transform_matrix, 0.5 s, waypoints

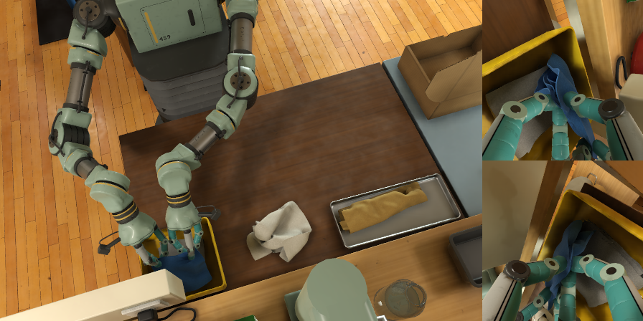R 741 -213 920, 68 17 -71, -73 12 -67, 5, tips 0 -3 143, 6 13 146, -7 13 147. L 736 -130 900, 69 -12 -71, 72 17 67, 4, tips 0 9 146, 6 -8 146, -6 -8 146. Base. Camera 1003 17 1953, -42 5 -91, 27 96 -7
right matrix: 0.032 -0.729 0.683 0.741 -0.978 0.117 0.171 -0.213 -0.205 -0.674 -0.710 0.920; gripper: 0.005; thumb: 0.000 -0.003 0.143; index: 0.006 0.013 0.146; middle: -0.007 0.013 0.147
left matrix: -0.044 0.720 0.693 0.736 0.978 0.172 -0.116 -0.130 -0.203 0.673 -0.711 0.900; gripper: 0.004; thumb: 0.000 0.009 0.146; index: 0.006 -0.008 0.146; middle: -0.006 -0.008 0.146
base: 0.000 0.000 0.000

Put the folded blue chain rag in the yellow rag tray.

right matrix: 0.022 -0.792 0.610 0.722 -0.978 0.109 0.177 -0.213 -0.207 -0.601 -0.772 0.913; gripper: 0.000; thumb: 0.000 0.013 0.131; index: 0.002 0.001 0.143; middle: -0.002 0.002 0.143
left matrix: -0.026 0.789 0.614 0.719 0.979 0.144 -0.143 -0.130 -0.201 0.597 -0.776 0.890; gripper: 0.000; thumb: 0.000 -0.005 0.138; index: 0.003 -0.001 0.142; middle: -0.002 -0.001 0.143
